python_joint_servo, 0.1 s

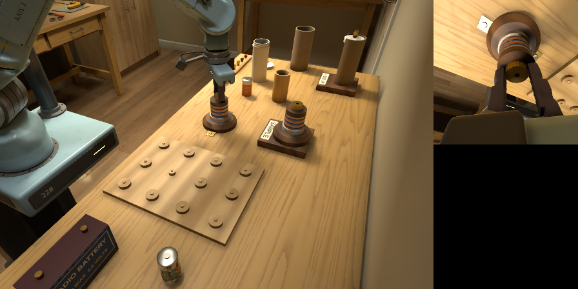R joints -28 35 17 95 -28 59 -11, 476 340 100, 0 1 -100, 70 -72 -1, 27. Torso joints 494. Camera 785 -280 473, -35 69 -63, 90 44 -2
arm.servo_j([-0.487, 0.619, 0.291, 1.659, -0.487, 1.037, -0.192])
arm.gripper.move(0.027)
torso.move(0.494)

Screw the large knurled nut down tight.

arm.servo_j([-0.570, 0.624, 0.168, 1.630, -0.398, 1.046, 0.206])
arm.gripper.move(0.021)
